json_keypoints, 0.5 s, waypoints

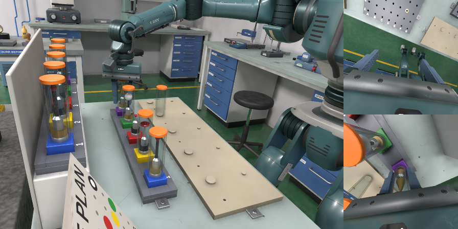R 543 -381 918, 0 0 -100, 86 -50 0, 33. L 371 251 1159, 0 0 -100, 0 -100 0, 110. Base. Camera 794 304 1213, -49 -76 -42, -86 51 8
{"right": {"points": [543.0, -381.7, 1037.7, 519.7, -367.8, 917.8, 565.8, -394.7, 917.6]}, "left": {"points": [370.5, 250.5, 1279.2, 370.6, 185.5, 1159.2, 370.6, 315.5, 1159.2]}, "base": [0.0, 0.0, 0.000]}

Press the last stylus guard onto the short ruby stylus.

{"right": {"points": [542.6, -382.0, 1037.8, 513.7, -364.9, 917.9, 571.1, -398.3, 917.7]}, "left": {"points": [370.4, 250.5, 1278.9, 370.5, 185.5, 1159.0, 370.4, 315.5, 1158.9]}}
